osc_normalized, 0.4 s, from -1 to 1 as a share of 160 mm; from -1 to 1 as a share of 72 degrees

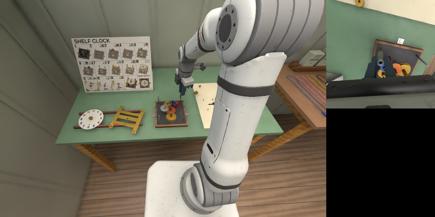R 506 49 108, 0 0 -100, -94 -35 0, 16. Camera -2 150 625, 60 0 -80, 0 -100 0

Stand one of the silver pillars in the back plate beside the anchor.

[0.001, 0.000, -0.071, 0.000, 0.000, 0.000, 1.00]
